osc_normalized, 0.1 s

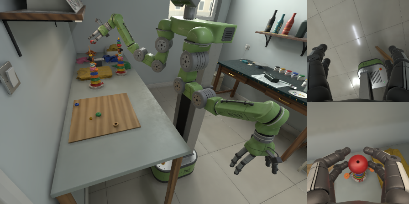R 575 -487 415, 81 -14 -57, -17 -99 -1, 26, tips 18 -23 145, 18 20 145, -18 30 147, -18 -30 147. L 29 659 124, -2 19 -98, 93 -36 -9, 126, tips 18 74 147, 18 -74 147, -18 -74 147, -18 74 147. Base. Camera 556 833 664, -31 -77 -56, -94 35 4

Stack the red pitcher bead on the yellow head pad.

[0.063, -0.017, -0.014, 0.000, 0.000, 0.000, 0.58, 0.000, 0.000, 0.000, 0.000, 0.000, 0.000, 0.000, 0.000, 0.000, 0.000, 0.000, 0.000, 0.000, 0.000, 0.000, 0.000, 0.000, 0.000, -1.00, 0.000, 0.000, 0.000, 0.000, 0.000, 0.000, 0.000, 0.000, 0.000, 0.000, 0.000, 0.000, 0.000, 0.000, 0.000]
